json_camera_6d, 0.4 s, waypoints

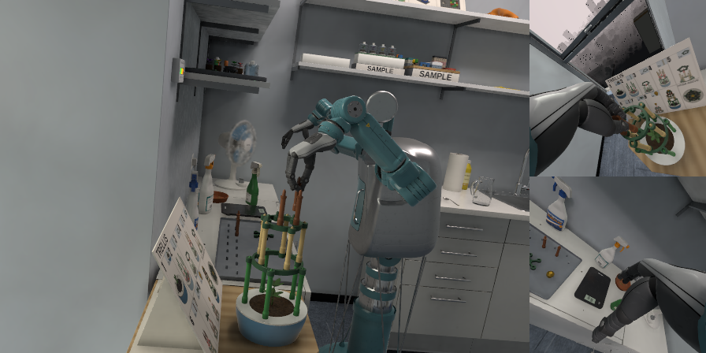R 146 -131 2008, -12 97 20, -99 -14 6, 96, tips 15 -12 123, 21 106 124, 4 106 125. L 82 22 1068, -14 97 21, 84 0 55, 3, tips 15 -37 125, 21 -57 125, 4 -54 124. Base. Camera 607, 12 -97 -20
{"right": {"position": [0.146, -0.131, 2.008], "rotation": [-0.084, 0.192, -0.978, -0.989, -0.136, 0.059], "gripper": 0.096, "thumb": [0.015, -0.012, 0.123], "index": [0.021, 0.106, 0.124], "middle": [0.004, 0.106, 0.125]}, "left": {"position": [0.082, 0.022, 1.068], "rotation": [-0.530, -0.255, 0.809, 0.836, 0.003, 0.549], "gripper": 0.003, "thumb": [0.015, -0.037, 0.125], "index": [0.021, -0.057, 0.125], "middle": [0.004, -0.054, 0.124]}, "base": [0.000, 0.000, 0.000]}

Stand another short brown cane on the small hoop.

{"right": {"position": [0.147, -0.131, 2.008], "rotation": [-0.084, 0.192, -0.978, -0.989, -0.136, 0.058], "gripper": 0.096, "thumb": [0.015, -0.012, 0.123], "index": [0.021, 0.106, 0.124], "middle": [0.004, 0.106, 0.125]}, "left": {"position": [0.081, 0.031, 1.068], "rotation": [-0.535, -0.273, 0.799, 0.831, -0.001, 0.556], "gripper": 0.000, "thumb": [0.015, -0.045, 0.123], "index": [0.021, -0.054, 0.124], "middle": [0.005, -0.050, 0.122]}, "base": [0.000, 0.000, 0.000]}
